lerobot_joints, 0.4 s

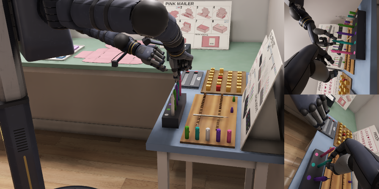R joints 95 69 -119 119 66 -30 21, 474 -227 132, 3 3 -100, 76 65 4, 0, tips 15 36 124, 16 56 126, 7 45 62, -10 43 56, -22 42 50. L joints 53 30 -87 109 1 -22 13, 486 -98 129, 68 -36 -64, 13 92 -37, 9, tips 15 -30 124, 15 -63 125, 6 -44 74, -10 -40 66, -21 -39 60. Torso joints 738. Base. Camera -205 -1308 615, 40 83 -39, 89 -45 -5
{"right_j1.pos": 95.2, "right_j2.pos": 68.7, "right_j3.pos": -118.8, "right_j4.pos": 118.9, "right_j5.pos": 65.8, "right_j6.pos": -30.0, "right_j7.pos": 21.0, "right_grip.pos": 0, "right_thumb_x.pos": 15.0, "right_thumb_y.pos": 35.8, "right_thumb_z.pos": 124.3, "right_index_x.pos": 16.0, "right_index_y.pos": 55.7, "right_index_z.pos": 125.6, "right_middle_x.pos": 6.7, "right_middle_y.pos": 45.3, "right_middle_z.pos": 62.3, "right_ring_x.pos": -10.4, "right_ring_y.pos": 43.1, "right_ring_z.pos": 55.8, "right_little_x.pos": -22.0, "right_little_y.pos": 41.9, "right_little_z.pos": 50.5, "left_j1.pos": 53.2, "left_j2.pos": 29.5, "left_j3.pos": -87.2, "left_j4.pos": 108.7, "left_j5.pos": 0.6, "left_j6.pos": -22.0, "left_j7.pos": 13.3, "left_grip.pos": 9, "left_thumb_x.pos": 14.8, "left_thumb_y.pos": -29.7, "left_thumb_z.pos": 124.5, "left_index_x.pos": 15.4, "left_index_y.pos": -63.3, "left_index_z.pos": 125.1, "left_middle_x.pos": 6.3, "left_middle_y.pos": -44.1, "left_middle_z.pos": 74.4, "left_ring_x.pos": -9.8, "left_ring_y.pos": -40.0, "left_ring_z.pos": 65.9, "left_little_x.pos": -21.4, "left_little_y.pos": -39.0, "left_little_z.pos": 59.8, "t1.pos": 737.6, "forward.pos": 0.0, "left.pos": 0.0, "turn_left.pos": 0.0}

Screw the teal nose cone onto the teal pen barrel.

{"right_j1.pos": 84.4, "right_j2.pos": 66.2, "right_j3.pos": -108.3, "right_j4.pos": 126.9, "right_j5.pos": 34.5, "right_j6.pos": -53.8, "right_j7.pos": 72.2, "right_grip.pos": 0, "right_thumb_x.pos": 16.9, "right_thumb_y.pos": 48.7, "right_thumb_z.pos": 120.3, "right_index_x.pos": 18.2, "right_index_y.pos": 42.2, "right_index_z.pos": 120.6, "right_middle_x.pos": 6.7, "right_middle_y.pos": 44.5, "right_middle_z.pos": 62.7, "right_ring_x.pos": -10.8, "right_ring_y.pos": 42.6, "right_ring_z.pos": 55.6, "right_little_x.pos": -21.3, "right_little_y.pos": 41.1, "right_little_z.pos": 51.2, "left_j1.pos": 53.2, "left_j2.pos": 29.5, "left_j3.pos": -87.2, "left_j4.pos": 108.5, "left_j5.pos": 0.6, "left_j6.pos": -21.8, "left_j7.pos": 13.3, "left_grip.pos": 9, "left_thumb_x.pos": 14.8, "left_thumb_y.pos": -29.5, "left_thumb_z.pos": 124.3, "left_index_x.pos": 15.3, "left_index_y.pos": -63.8, "left_index_z.pos": 125.2, "left_middle_x.pos": 6.2, "left_middle_y.pos": -44.0, "left_middle_z.pos": 74.3, "left_ring_x.pos": -9.9, "left_ring_y.pos": -40.1, "left_ring_z.pos": 65.3, "left_little_x.pos": -20.9, "left_little_y.pos": -39.0, "left_little_z.pos": 59.0, "t1.pos": 738.3, "forward.pos": 0.0, "left.pos": 0.0, "turn_left.pos": 0.0}
